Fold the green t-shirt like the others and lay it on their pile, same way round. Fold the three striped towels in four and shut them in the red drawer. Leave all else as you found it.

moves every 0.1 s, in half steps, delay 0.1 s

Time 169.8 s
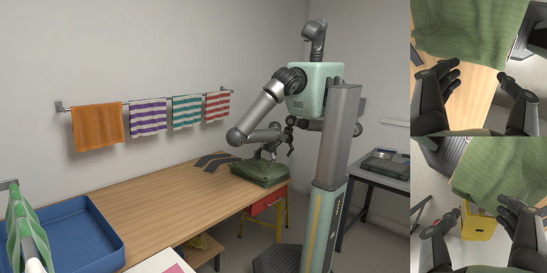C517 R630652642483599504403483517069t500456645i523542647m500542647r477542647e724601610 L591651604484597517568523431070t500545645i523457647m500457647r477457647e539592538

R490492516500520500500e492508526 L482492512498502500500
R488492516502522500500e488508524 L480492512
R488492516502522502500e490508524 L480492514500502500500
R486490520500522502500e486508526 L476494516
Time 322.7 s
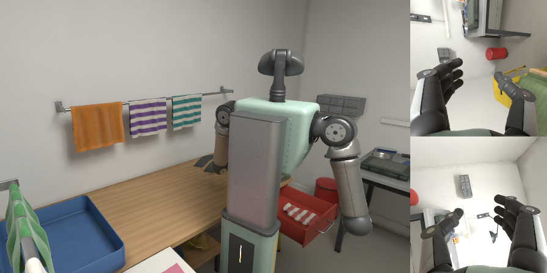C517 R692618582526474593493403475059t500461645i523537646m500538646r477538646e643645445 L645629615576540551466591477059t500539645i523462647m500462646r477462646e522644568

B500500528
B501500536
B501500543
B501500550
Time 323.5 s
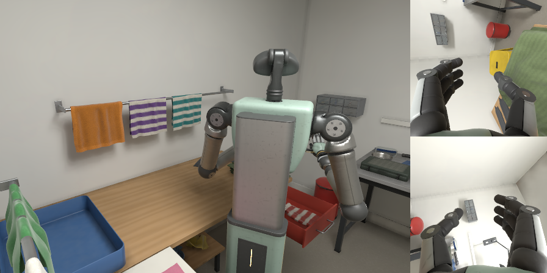C517 R662618614500474597500403474059t500461645i523537646m500538646r477538646e651645466 L608629632559541570474591469059t500539645i523462647m500462646r477462646e503644555

B501500575
B501500577
B501500579
B501500581
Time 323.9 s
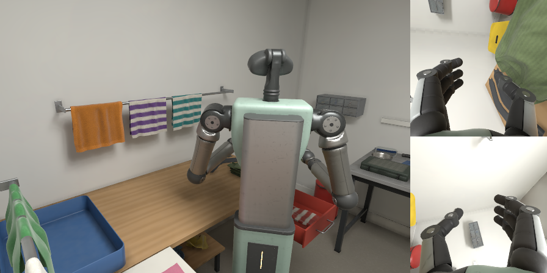C517 R630618633477474594506403475059t500461645i523537646m500538646r477538646e654645486 L573629639541541582482591464059t500539645i523462647m500462646r477462646e489644539

B501500581
B501500580
B501500580
B501500577
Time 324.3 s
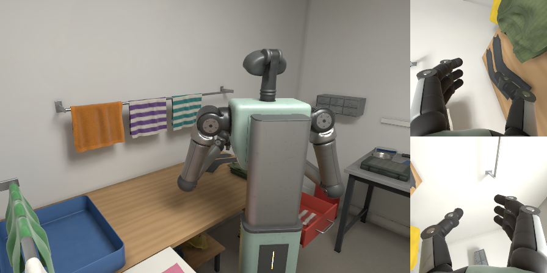C517 R592618645455474585512403477059t500461645i523537646m500538646r477538646e652645509 L536629636520540589491591460059t500539645i523462647m500462646r477462646e479644519

B501500574
B501500570
B501500565
B501500560
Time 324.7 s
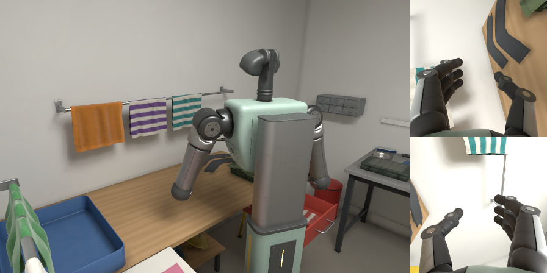C517 R557618647437474573517403480059t500461645i523537646m500538646r477538646e645645529 L504629627500540591500591460059t500539645i523462647m500462646r477462646e474644499

B501500554
B501500548
B501500541
B500500532
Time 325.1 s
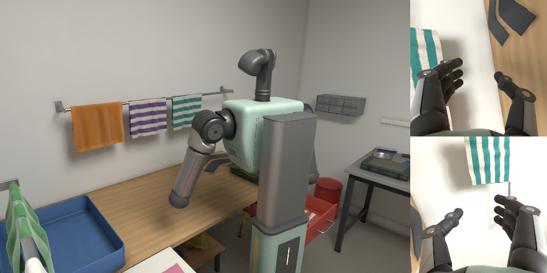C517 R531618644426474562520403483059t500461645i523537646m500538646r477538646e637645542 L482629615485540590507591460059t500539645i523462647m500462646r477462646e474644484

B500500525
B500500518
B500500509
hold
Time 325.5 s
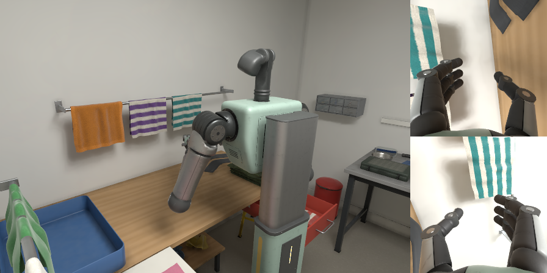C517 R521618642422474557521403485059t500461645i523537646m500538646r477538646e632645548 L474629609479540589510591461059t500539645i523462647m500462646r477462646e475644477

hold
R498498500502500502500 L502496500508498504500
R494498504504500506500 L500492502516496506500
R490498506504500508500 L498492504522494508500
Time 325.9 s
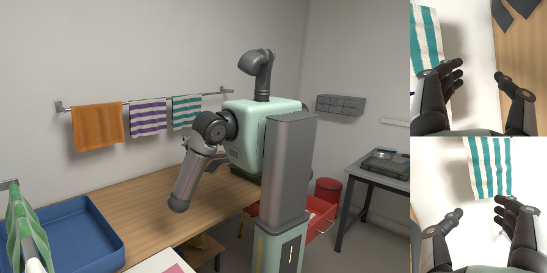C517 R520618642422473556522404484059t500461645i523537646m500538646r477538646e632645548 L474628610477537590508593464059t500539645i523462647m500462646r477462646e474644476

R488498506506500508500 L496492504524494512500
R488498506506500508500 L496490504528492514500
R488498508506500510500 L498488504530492514500
R490498506506500508500 L498490504526492512500
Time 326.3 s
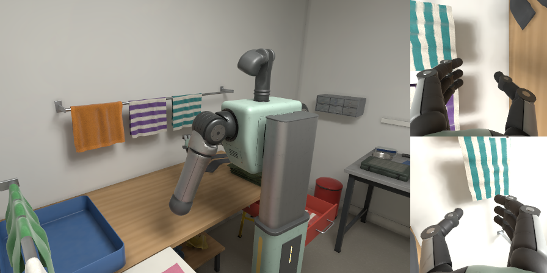C517 R518618644424465555528406480059t500461645i523537646m500538646r477538646e628646549 L473626611471516594502599484059t500539645i523462647m500462646r477462646e476645473

R492498506506500506500 L498492504522494508500
R492498506504502506500 L500494502518496508500
R492498504504502506500 L498494502518496508500
R492498502504500506500 L498492504518496508500
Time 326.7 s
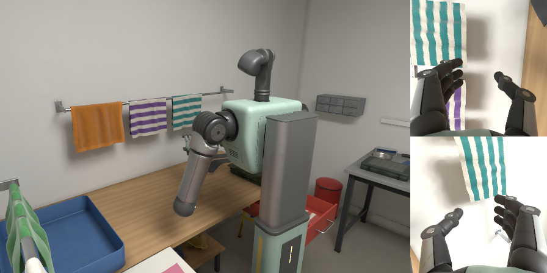C517 R516618646426460554533409476059t500461645i523537646m500538646r477538646e623647551 L472624612466499594496600499059t500539645i523462647m500462646r477462646e480646472

R492498504504500506500 L498492504518494508500
R492498504504500506500 L500492504518494508500
R492498504504500504500 L500494504518496508500
R492498504504500504500 L498492504518496508500
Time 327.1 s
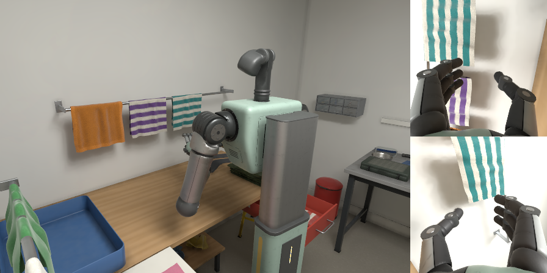C517 R514618647428455553537411473059t500461645i523537646m500538646r477538646e620647552 L472623614463484592490599513059t500539645i523462647m500462646r477462646e483647474

R494498504504500506500 L496492502518496508500
R494500504504500506500 L498492502518496508500
R492498506504500506500 L498492504520494508500
R490496508506500508500 L496492506524494510500
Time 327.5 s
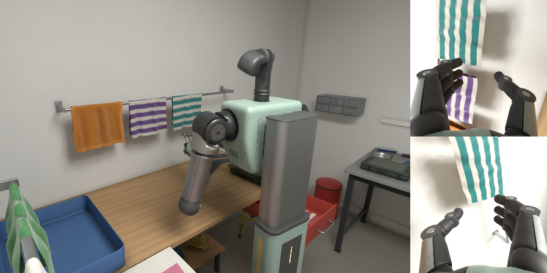C517 R512618649430450551540413471059t500461645i523537646m500538646r477538646e617647554 L471621615461470587484595526059t500539645i523462647m500462646r477462646e485647477

R488498508506500510500 L496490508528492512500
R486498508506500510500 L496488508528492512500
R488498506506500508500 L496488508526494512500
R490498506506500506500 L498492504522494510500
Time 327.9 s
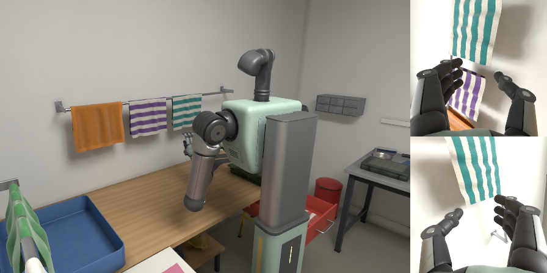C517 R510617651434443549546418467059t500461645i523537646m500538646r477538646e611647557 L470618617460450577475586544059t500539645i523462647m500462646r477462646e490648484

R492498504504500504500 L500492502518496508500
R496498500502500504500 L500496502510498504500
hold
hold
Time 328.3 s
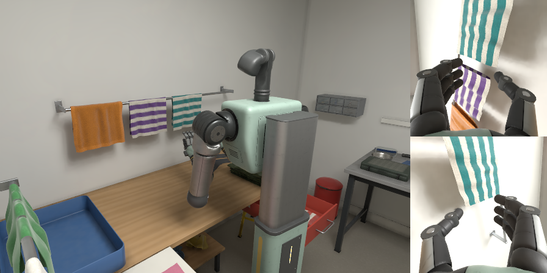C517 R508617652436440547549420464059t500461645i523537646m500538646r477538646e608647559 L470617618461440570470580552059t500539645i523462647m500462646r477462646e493647490

L500496496
hold
hold
R500498498 L498500498
R498498498 L496500496
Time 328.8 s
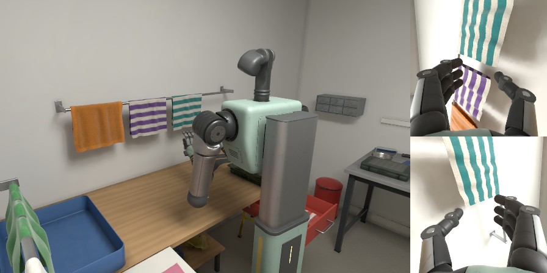C517 R508617652436440547549420465059t500461645i523537646m500538646r477538646e608647559 L470617618461440570470580552059t500539645i523462647m500462646r477462646e493647490

hold
hold
hold
R496496504 L494496506502500500500
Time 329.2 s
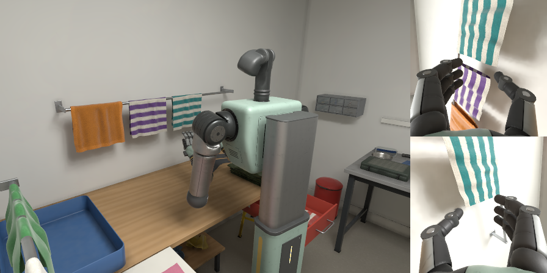C517 R508617652436440547549420464059t500461645i523537646m500538646r477538646e607647559 L469617617461440570470580552059t500539645i523462647m500462646r477462646e493647490

R488494512 L486494516
R482492518 L482494522e488490532
R480492522502500502500 L478494526502500502500e488490534
R478490524 L476492528e492490538
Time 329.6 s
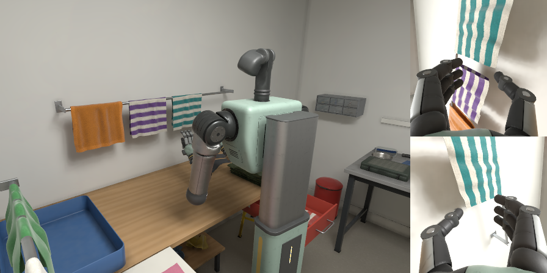C517 R505616656436439547549421464059t500461645i523537646m500538646r477538646e605646561 L466616622461439569470579553059t500539645i523462647m500462646r477462646e492646494

R476488524502500502500 L474492530502500500500
R476488526 L472492532502500500500
R476490526502500502500 L472492532502500502500
R476488528 L474490532502500502500
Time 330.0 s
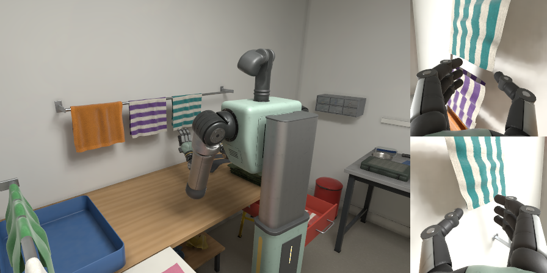C517 R500614662437438546550422463059t500461645i523537646m500538646r477538646e599644567 L460615629461437568469578554059t500539645i523462647m500462646r477462646e491644502

R476488528 L472492532
R476490524500500502500 L476492530502500500500
R480490520 L478492526
R484490518502502502500 L480492522502500502500
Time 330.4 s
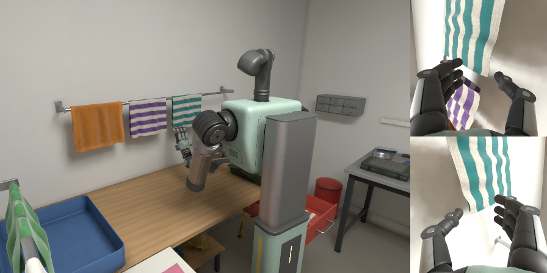C517 R495613668438436545552423463059t500461645i523537646m500538646r477538646e592640574 L455614637462436567469577556059t500539645i523462647m500462646r477462646e490640511

R488492514 L484494516
R492496506500500500500 L492496506
L500496500
hold
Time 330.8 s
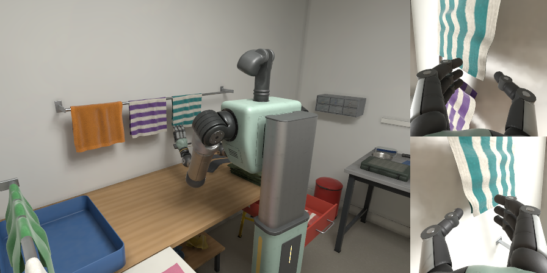C517 R492612671438436545552423462059t500461645i523537646m500538646r477538646e588637577 L452613640462435566468576556059t500539645i523462647m500462646r477462646e490637516

hold
R496486504 L498488502
R490474508 L496478506
R492470506 L498474504
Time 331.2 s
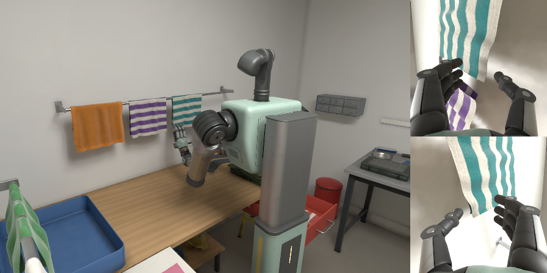C517 R492610672438436545552423462059t500461645i523537646m500538646r477538646e588637577 L452611641462435566468576556059t500539645i523462647m500462646r477462646e490637517

R498472500 L500476498
R502474498 L500476496
R502476496 L500476496
R500478498 L500478498
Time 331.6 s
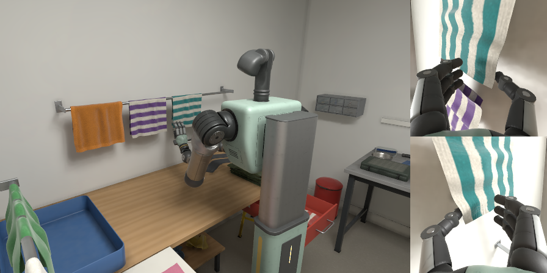C517 R491604673438436545552423462059t500461645i523537646m500538646r477538646e587636578 L452607641462436566468576556059t500539645i523462647m500462646r477462646e488636517

R500478498 L500480498
R500484498 L500486498
hold
hold
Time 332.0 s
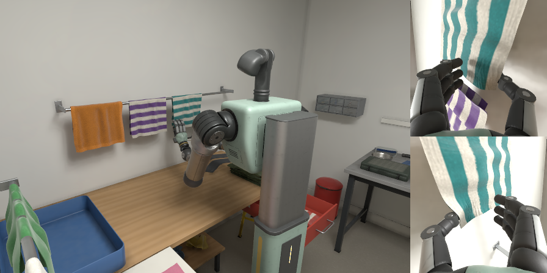C517 R491601673438436546552423462059t500461645i523537646m500538646r477538646e587636579 L452603641462436566468576556059t500539645i523462647m500462646r477462646e487636516

hold
hold
hold
hold
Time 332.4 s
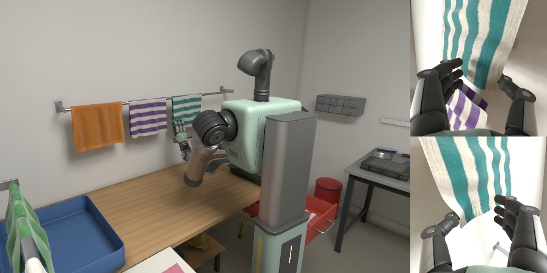C517 R491601673438436545552423462059t500461645i523537646m500538646r477538646e587636579 L452603641462435566468576556059t500539645i523462647m500462646r477462646e487636516

hold
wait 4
R500500498t500503500i500497500m500497500r500497500 L500500498t500497500i500503500m500503500r500503500
R498502500t500505500 L498502500t500496499i500502500m500502500r500502500
R496502500t500501500i500499500m500499500r500499500 L498502500t500486497i500507499m500507499r500507499
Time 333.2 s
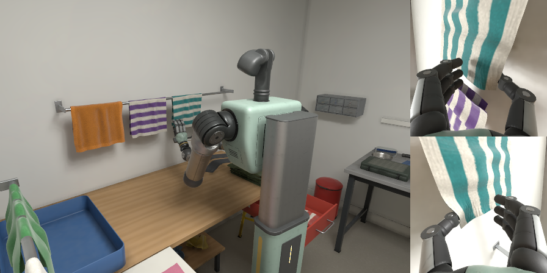C517 R491601673438436545552423462059t500461645i523537646m500537646r477537646e587636579 L452604641462436566468576556059t500539645i523462647m500462646r477462646e487636516

R498502500t500503500i500497500m500497500r500497500 L498502500t500498500i500502500m500502500r500502500
R498502500t500505500i500495500m500495500r500495500 L498504500t500497500i500505500m500504500r500505500
R498502500t500507500i500494500m500494500r500494500 L498502502t500497501i500506500m500505500r500506500
R496502498t500509500i500492500m500492500r500492500 L498502502i500509500m500509500r500509500
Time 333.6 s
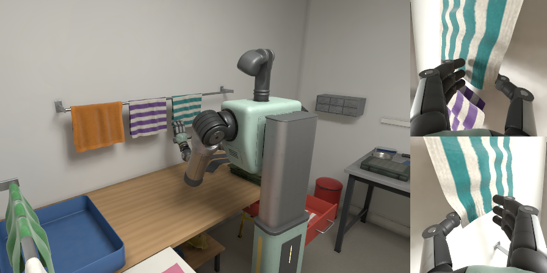C517 R490602674438436545552423462052t500464645i523533646m500534646r477534646e587636579 L451605642462435566468576556048t500533644i523467646m500467646r477467646e488636517

R496502500t500510500i500495500m500490500r500490500 L498502500t500495500i500505500m500511500r500510500
R498502500t500510500i500493500m500489500r500489500 L498504500t500493500i500504500m500510500r500510500
R498502500t500505500i500495500m500495500r500495500 L498502500i500505500m500504500r500505500
R498502498t500505500i500492500m500495500r500495500 L500502500t500492500i500508500m500504500r500504500
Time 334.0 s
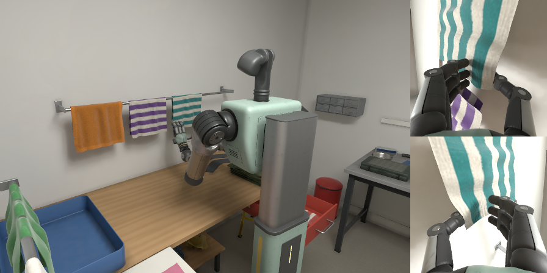C517 R490603674438436545552423462032t500474645i523526646m500524646r477524646e586635580 L451606643462435566468576556033t500528645i523474646m500477646r477477646e488635518

R498502498t500506500i500491500m500494500r500494500 L500504500t500491500i500511500m500505500r500504500
R498504500t500509500i500489500m500495500r500495500 L498504500t500489500i500511500m500509500
R498502500t500505500i500495500m500495500r500495500 L498502500t500496500i500505500m500504500r500504500
R496502500t500505500i500495500m500495500r500495500 L498500502t500496500i500505500m500504500r500504500
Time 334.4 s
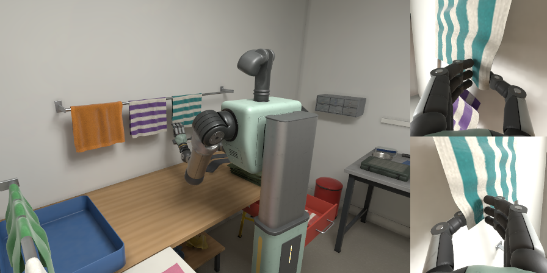C517 R489604675438436545552423462019t500481645i523517646m500518647r477517647e585635580 L450607644462435566468576556018t500519645i523484646m500483646r477482646e488635519

R496502500t500505500i500495500m500495500r500495500 L498502500t500496500i500505500m500504500r500504500
Rm500495500r500495500 L500500498r500504500
Rt500505500i500495500m500495500r500495500 Lt500496500i500505500m500504500r500504500
R502498496t500505500i500495500m500495500r500495500 Lt500496500i500505500m500504500r500504500
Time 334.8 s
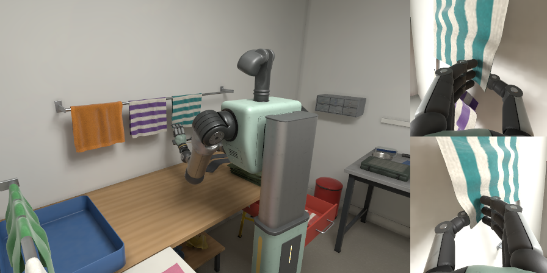C517 R488605675438436545552423462008t500486645i523511647m500512647r477512647e584634581 L450608644462435566468576556009t500514645i523490647m500488646r477486646e489634520

Rt500505500i500495500m500495500r500495500 Lt500496500i500505500m500504500r500504500
Rt500505500i500495500m500495500r500495500 L500498498t500496500i500505500m500504500r500504500
Rt500505500i500495500m500495500r500495500 Lt500496500i500505500m500505500r500504500
R500496498t500506500i500495500m500493500r500495500 Lt500496500i500505500m500505500r500505500
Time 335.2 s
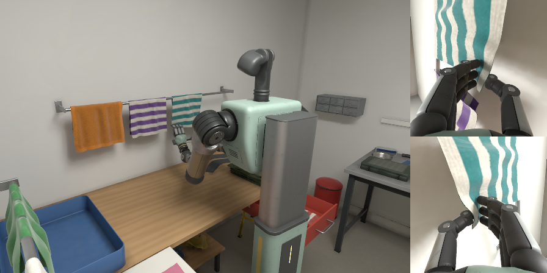C517 R488605675438436545552423462000t500490645i523506647m500508647r477507647e584634581 L450608644462435566468576556001t500510645i523495647m500491647r477491646e489634520

Rt500507499i500496500m500492499r500495500 Lt500495500m500506500r500505500
R502496496t500512495i500495498m500491496r500495498 Lt500494500m500507499r500505500
Rt500523488i500489495m500484493r500489495 Lt500498499m500503499r500505500
Rt500532479i500485492m500478489r500485492 Lt500491496i500503499m500507497r500503499
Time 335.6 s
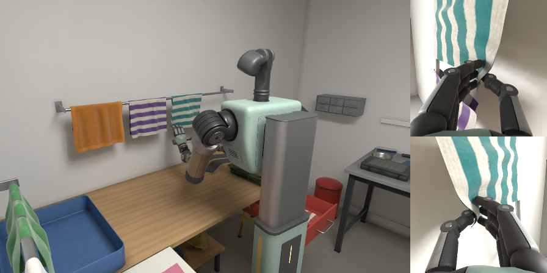C517 R488605675438436545552423462000t500491647i523501647m500508649r477501647e584634581 L450608645462435566468576556000t500510646i523499647m500492648r477496647e489634520

Lt500480490i500509496m500514494r500508496
Rr500493496 Lt500471482i500514492m500519491r500512493
Rt500523484i500497498r500498499 Lt500469480i500513492m500521490r500512493
Ri500498499 Lt500472481i500509494
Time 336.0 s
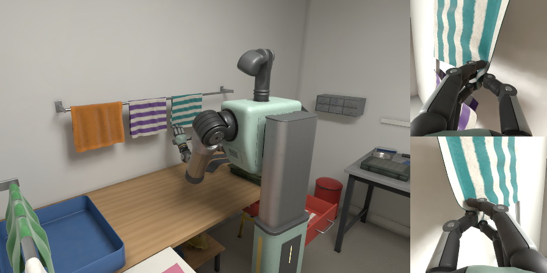C517 R488605675438436545552423462000t500500643i523488640m500513650r477488639e584634580 L450608645462435566468576556000t500506645i523505644m500491649r477504643e489634520

R504496496 L502496492t500475483i500507496m500524489r500503499
R510492490498500498500 L508492486498500498500t500477485
R518490484498500494500 L514488478494498496500
R524488478496500494500 L520486472494498496500
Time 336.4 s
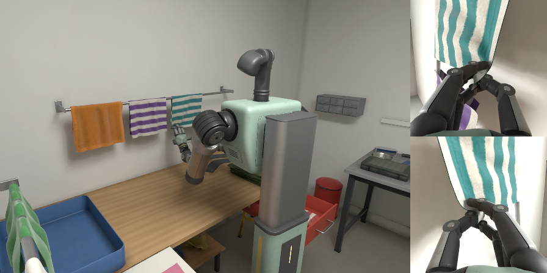C517 R489605674438436546552423463000t500500643i523488641m500513650r477488639e585635580 L451607644462436567469577556000t500501643i523508642m500488649r477511640e489635519

R526486476496502494500 L524484468494500496500
R526486474496502492500 L526484466492500496500e487516460
R528484474496500492500 L526484466492500496500
R528484474494500492500 L528484466492500496500
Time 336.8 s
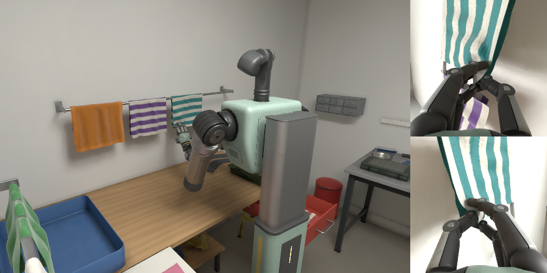C517 R493602669435441548547419465000t500500643i523489641m500513650r477488639e593640574 L456604638460441570471581551000t500501643i523508643m500488649r477511640e487639510

R528486474494500492500 L528484466492500496500
R526486474496500494500 L524484466494498496500
R524488478496500494500 L522484470494498496500
R520490484498500494500 L518488476494500496500
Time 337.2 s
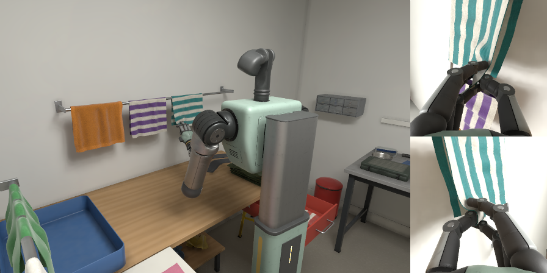C517 R498599663432447550543415469000t500500643i523489641m500513650r477488639e600643569 L462601631458447574474585546000t500501643i523508643m500488649r477511640e486643502

R514492488498500496500 L512492482496500498500
R508496494 L504496488
hold
R504498500
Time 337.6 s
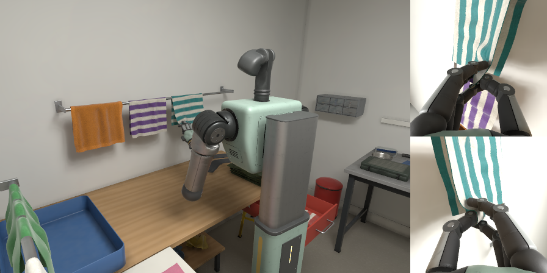C517 R501598660430450551541413471000t500500643i523489641m500513650r477488639e604644567 L465600628457450575475587544000t500501643i523508643m500488649r477511640e487644498

hold
hold
hold
hold
R506486496500502496500 L502488492498500498500
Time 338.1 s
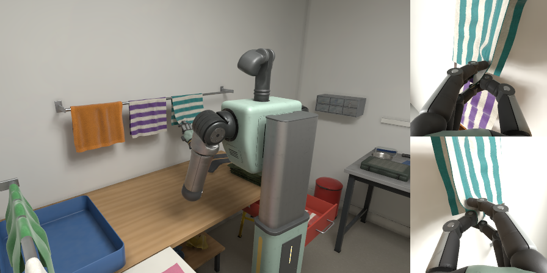C517 R501598660430450551541414471000t500500643i523489641m500513650r477488639e604644567 L465600628457450575475587544000t500501643i523508643m500488649r477511640e487644498

R510474494498502494500 L506474488496500498500
R514468490496502494500 L508466486494498496500
R514466488494500494500 L508464484492498496500
R514460488494500492500 L510460484492500496500
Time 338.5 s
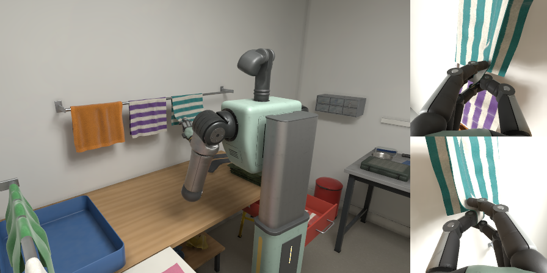C517 R502593659429454553537411473000t500500643i523489641m500513650r477488639e606644567 L466595627456454577477589540000t500501643i523508643m500488650r477511640e487644498

R514456488496500490500 L510456484492500494500
R516454488494500490500 L508452484492500494500
R516448488494502490500 L510448484490500494500
R514444488494502490500 L510442482490498494500e500494520
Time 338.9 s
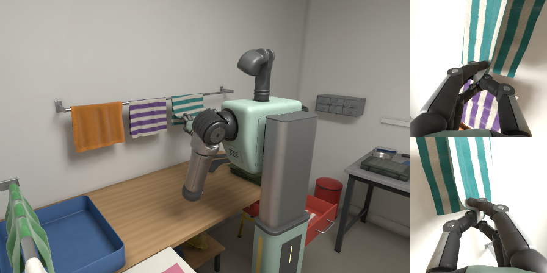C517 R505584656426461554531408477000t500500643i523489641m500513650r477488639e609643569 L468585624455461580481592534000t500500643i523508643m500488650r477511640e487644498

R514440488494500490500 L508438482490498494500
R512436490494500492500 L506436486492500494500
R510432492494500492500 L506432488492500494500
R510428492496500494500 L504428488494498496500
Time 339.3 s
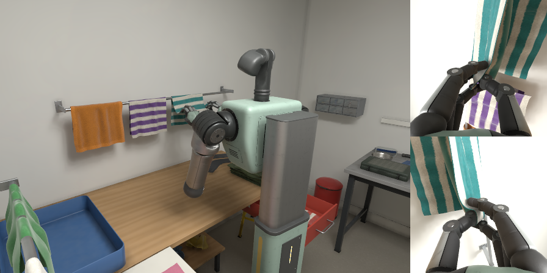C517 R507572654423469556525405482000t500500643i523489641m500513650r477488639e610641574 L471573622453468583485595528000t500500643i523508643m500488650r477511640e488643503

R510426494496500494500 L504426488496498498500
R508424494 L502422488496500498500
R508420494498502496500 L502418488494500496500
R506420494498502494500 L502420488
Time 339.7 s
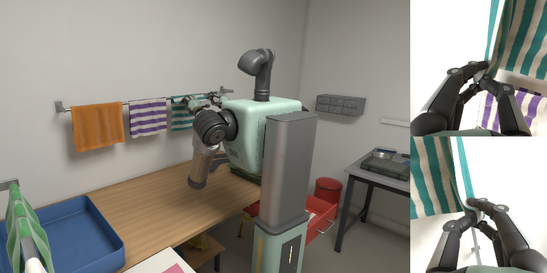C517 R508556653422473557522404484000t500500643i523490641m500513650r477488639e608635584 L472557620453473584486596524000t500500642i523508643m500488650r477511640e492638514

R508418494496500494500 L504420490496500498500e515454570
R510420492 L504420488496500498500e503446572
R510418492 L504418486498498498500e481434572
R508422490 L504422486e461428565
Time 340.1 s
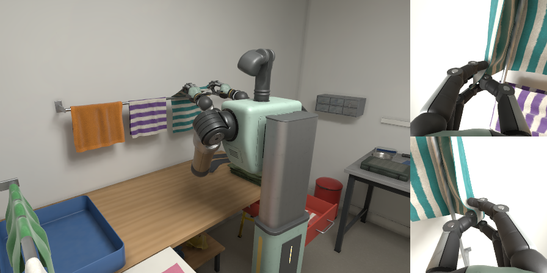C517 R509539651422476557519403486000t500500643i523490642m500513650r477488639e605625597 L473540619452476585488597520000t500500642i523508643m500488650r477511640e495629529

R508424490 L504424486e471430556
R508428490 L504428484e497438550
R512428488 L506428484502500500500e511442546
R514430488502500502500 L508430484e515444542
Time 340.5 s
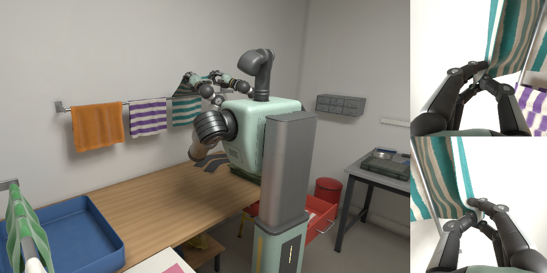C517 R510524650422476557519403486000t500500643i523490642m500513650r477488639e600613607 L474524617452476584488597521000t500500642i523508643m500488650r477511640e491614542

R512434490 L508434484
R510440490 L506438484
R510442490 L504442484502498502500
R508446488 L504448486
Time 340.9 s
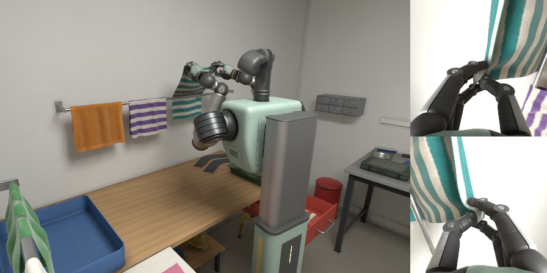C517 R513511648422475557520403485000t500500643i523490642m500513650r477488639e597601613 L476511615452475584488597521000t500500642i523508643m500488650r477511640e496602551

R508450490502500502500 L504452486502500500500e492452518
R508456490 L504456486e488454516
R506464490 L502466488
R504478494 L500480490
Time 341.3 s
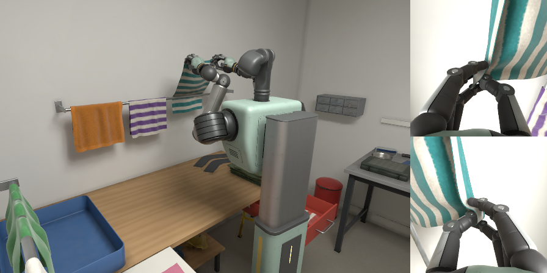C517 R514501646422474557521404485000t500500643i523490642m500513650r477488639e595592617 L478501614453474584487597522000t500500642i523508643m500488650r477511640e496591555

R504490496
hold
hold
R500498498
